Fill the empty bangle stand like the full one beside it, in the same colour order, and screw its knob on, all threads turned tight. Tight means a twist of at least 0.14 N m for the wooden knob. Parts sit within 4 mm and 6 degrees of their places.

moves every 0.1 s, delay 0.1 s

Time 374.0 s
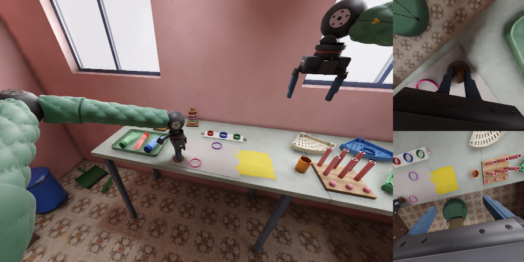C534 R596546367500600500597500475110e672511268 L475633387500600500459500591027e358546349

hold
L500481499e505490502
L499463501501498500500
L496447508501492500500
L491443517500484501500
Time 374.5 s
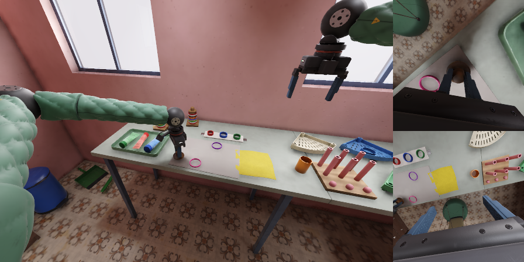C534 R596546367500600500597500475110e672511267 L475626387500600500458500591027e358542348

L484447533499472500500e500483497
L477459546500462500500e501485498
L473474554500456500500e505491502
L473486555500454500500e507497505
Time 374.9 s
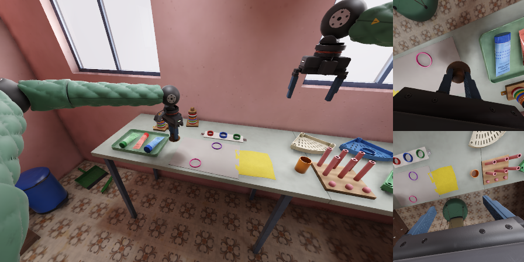C533 R596546367500600500597500475110e672511268 L469606400500600500428500569027e355536345

L472493556501453500500e510500508
L472497555501454501500e512501510
L472498556501453501500e516501513
L472499556501452500500e519501515
